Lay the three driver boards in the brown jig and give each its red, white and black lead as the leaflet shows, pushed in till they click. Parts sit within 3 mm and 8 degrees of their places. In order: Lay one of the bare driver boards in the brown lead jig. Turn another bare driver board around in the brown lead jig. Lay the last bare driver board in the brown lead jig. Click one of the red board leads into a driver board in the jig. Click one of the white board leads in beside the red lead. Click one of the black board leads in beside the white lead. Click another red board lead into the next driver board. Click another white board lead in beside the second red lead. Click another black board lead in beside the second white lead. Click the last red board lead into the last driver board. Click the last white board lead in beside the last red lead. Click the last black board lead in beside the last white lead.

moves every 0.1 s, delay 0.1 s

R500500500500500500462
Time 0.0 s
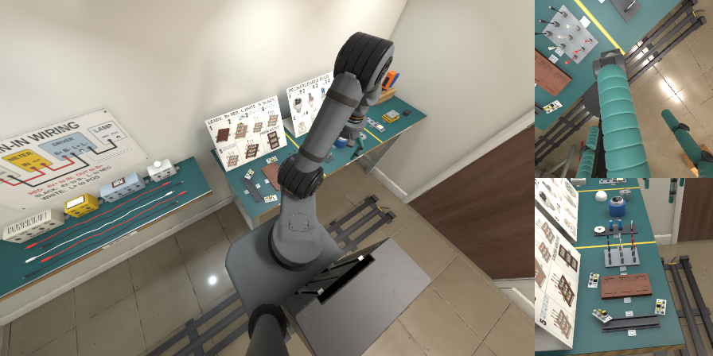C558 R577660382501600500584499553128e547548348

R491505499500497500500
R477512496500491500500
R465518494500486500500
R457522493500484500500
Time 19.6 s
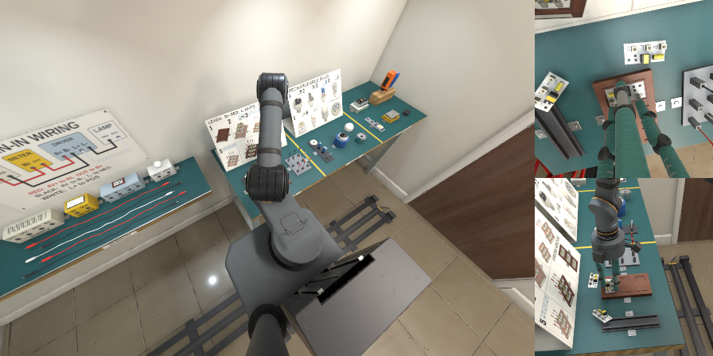C558 R504713401500600500547500588039e503584381

hold
hold
hold
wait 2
R500490500
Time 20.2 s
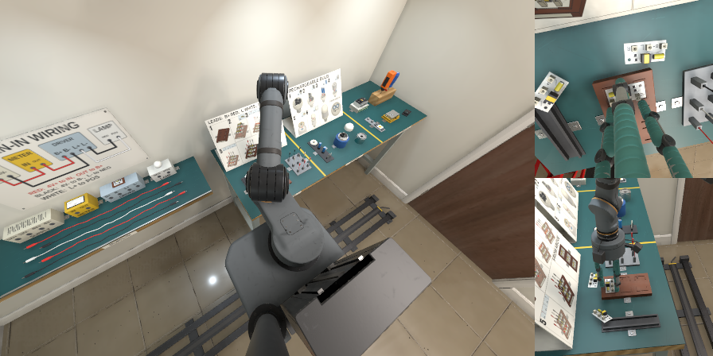C558 R504713401500600500547500588048e503584381

R500481502499498500524
R500481508496489499500
R501485517493479498500
R502490527490472498500
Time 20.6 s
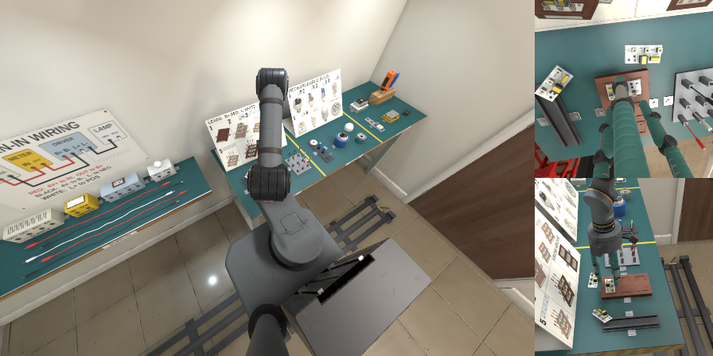C558 R504706404501600496537503593056e503580381

R503495531488469499500
R503499530489469500500
R503501528490471501500
R502504523490475502500
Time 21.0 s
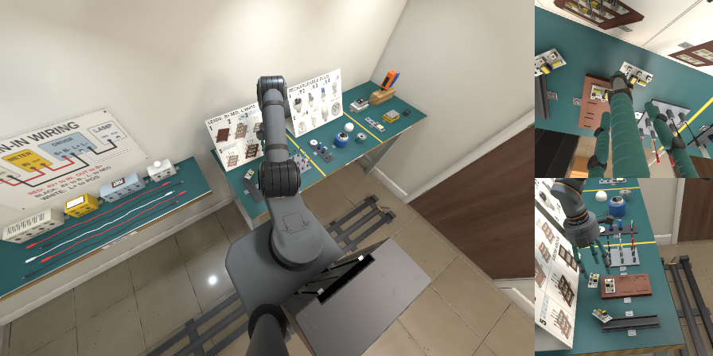C558 R506704416508598481492519598072e502589386

R502508516491478502500
R502510511493482502500
R501509505496490502500
R501507500
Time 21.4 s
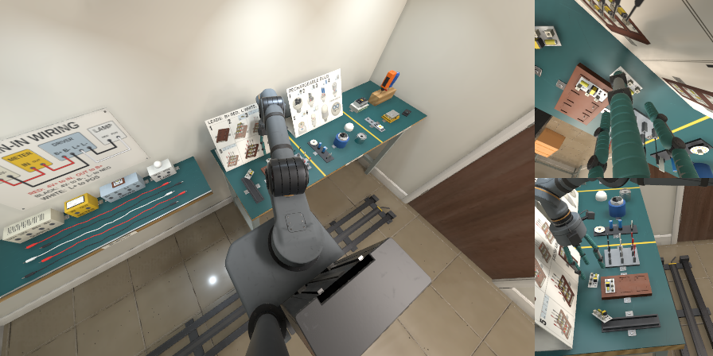C558 R507706422513595472463531587072e503609390

hold
hold
hold
R501509497501500500500
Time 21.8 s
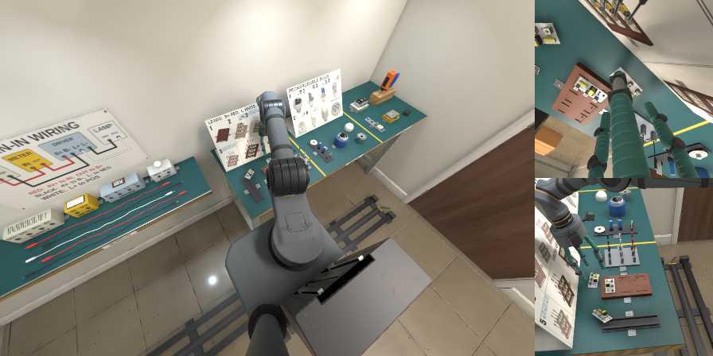C558 R507707422512595471462531587072e504612390

R502517494
R503518494
R502514496
R501508498
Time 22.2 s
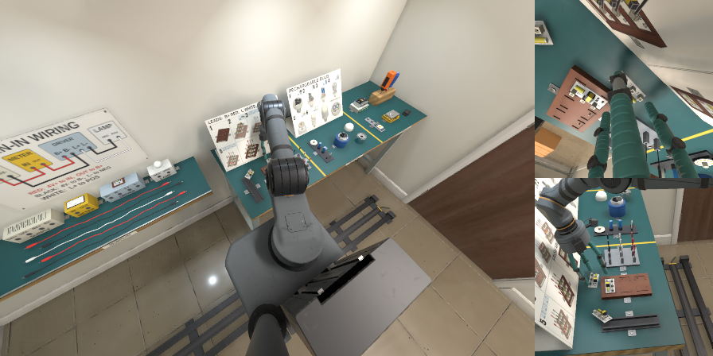C558 R508714420512595472462531587072e504613390

R501503499
R500501500
hold
hold
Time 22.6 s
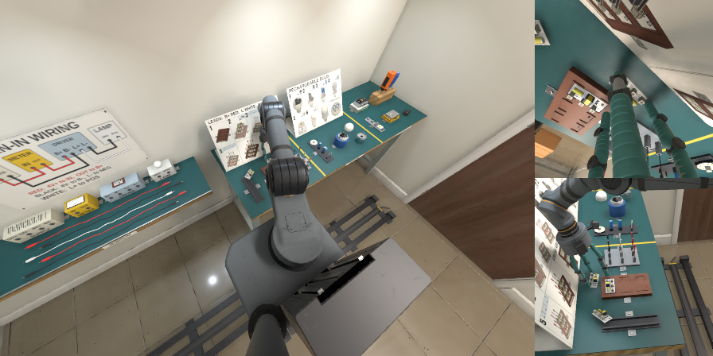C558 R508715420512595472462530587072e504614390

R500500500500500500486
hold
hold
hold
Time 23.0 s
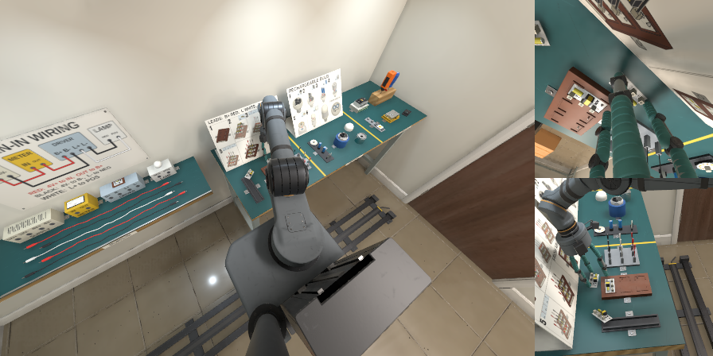C558 R508715420512595472462530587063e504614390

hold
hold
hold
R500500500500500500506
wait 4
R500497500
R500494500
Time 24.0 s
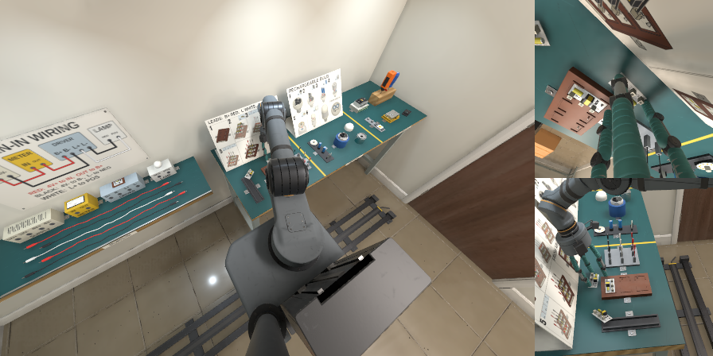C558 R508715420512595472462530587061e504614390

R500489500
R500486499501502499500
R501488497503510498500
R501491495506520497500
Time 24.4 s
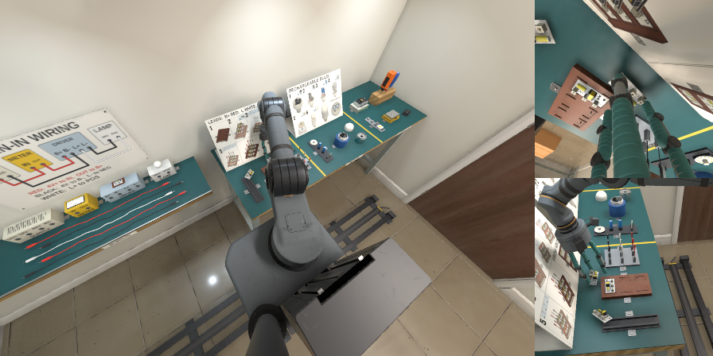C558 R508711420512596473463530588061e504609390

R501493492508526496500
R500494489508529496500
R500494487508532497500
R501495486508535497500
